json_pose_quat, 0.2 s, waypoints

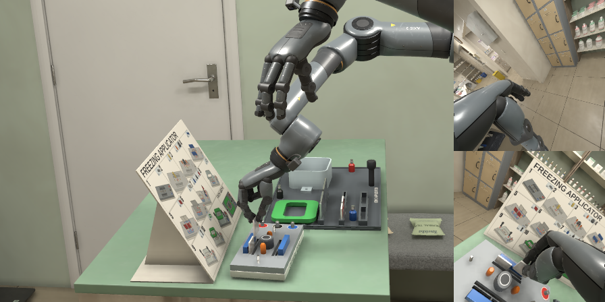R 664 -54 101, 5 3 -100, 97 -24 4, 0, tips 17 39 124, 24 56 125, 6 55 124, -14 43 56. L 602 337 462, 0 0 -100, -71 -70 0, 96, tips 17 13 122, 29 -106 123, 6 -107 125, -18 -107 121. Camera 682 1517 748, 2 -96 -29, -100 0 -7
{"right": {"position": [0.664, -0.054, 0.101], "rotation": [0.004, 0.786, 0.618, 0.031], "gripper": 0.000, "thumb": [0.017, 0.039, 0.124], "index": [0.024, 0.056, 0.125], "middle": [0.006, 0.055, 0.124], "ring": [-0.014, 0.043, 0.056]}, "left": {"position": [0.602, 0.337, 0.462], "rotation": [0.001, 0.923, -0.384, 0.000], "gripper": 0.096, "thumb": [0.017, 0.013, 0.122], "index": [0.029, -0.106, 0.123], "middle": [0.006, -0.107, 0.125], "ring": [-0.018, -0.107, 0.121]}}

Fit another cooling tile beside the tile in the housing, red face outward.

{"right": {"position": [0.664, -0.055, 0.094], "rotation": [-0.009, 0.785, 0.617, 0.048], "thumb": [0.018, 0.050, 0.120], "index": [0.024, 0.050, 0.123], "middle": [0.006, 0.050, 0.122], "ring": [-0.013, 0.042, 0.056]}}
